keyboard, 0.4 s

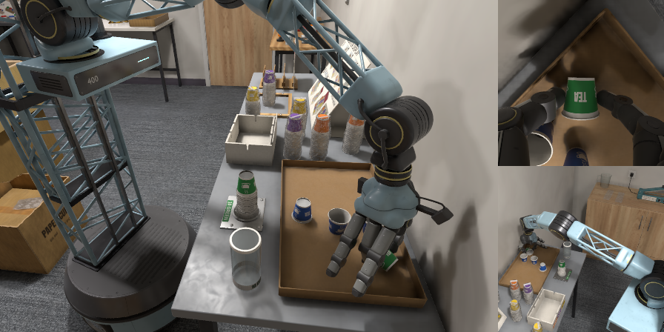R 268 508 406, 10 99 -14, -80 0 -60, 38, tips 0 -32 176, 30 124 157, 0 30 178, -30 122 160. Base. Camera 1387, -1 58 82, 100 2 0

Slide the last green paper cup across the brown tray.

> a34 r22 q4 x4 thumb 0 -1 0 index 0 -5 4 ring 0 -4 4
